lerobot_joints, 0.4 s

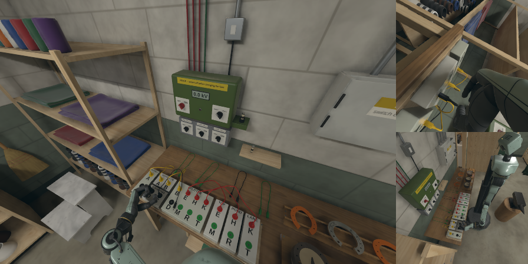R joints 7 -3 103 -78 -71 -7, 462 -299 115, -39 -90 -18, 92 -40 0, 11, tips 23 35 129, 23 78 131, 8 53 89, -13 48 79. Torso joints 646. Base. Head -62 38. Camera 71 -76 839, 37 -70 -62, -88 -47 0
{"j1.pos": 7.3, "j2.pos": -2.8, "j3.pos": 102.9, "j4.pos": -77.7, "j5.pos": -70.8, "j6.pos": -7.5, "grip.pos": 10, "thumb_x.pos": 22.6, "thumb_y.pos": 35.0, "thumb_z.pos": 129.0, "index_x.pos": 23.2, "index_y.pos": 78.2, "index_z.pos": 131.0, "middle_x.pos": 7.6, "middle_y.pos": 52.8, "middle_z.pos": 88.9, "ring_x.pos": -13.2, "ring_y.pos": 48.0, "ring_z.pos": 79.3, "t1.pos": 645.7, "forward.pos": 0.0, "left.pos": 0.0, "turn_left.pos": 0.0, "pan.pos": -62.0, "tilt.pos": 38.0}

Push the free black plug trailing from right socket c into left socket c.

{"j1.pos": 9.4, "j2.pos": -3.2, "j3.pos": 118.8, "j4.pos": -61.9, "j5.pos": -75.5, "j6.pos": -20.9, "grip.pos": 10, "thumb_x.pos": 22.7, "thumb_y.pos": 35.1, "thumb_z.pos": 129.0, "index_x.pos": 22.8, "index_y.pos": 78.3, "index_z.pos": 130.6, "middle_x.pos": 7.4, "middle_y.pos": 52.9, "middle_z.pos": 89.2, "ring_x.pos": -13.3, "ring_y.pos": 48.5, "ring_z.pos": 78.8, "t1.pos": 645.7, "forward.pos": 0.0, "left.pos": 0.0, "turn_left.pos": 0.0, "pan.pos": -62.0, "tilt.pos": 38.0}
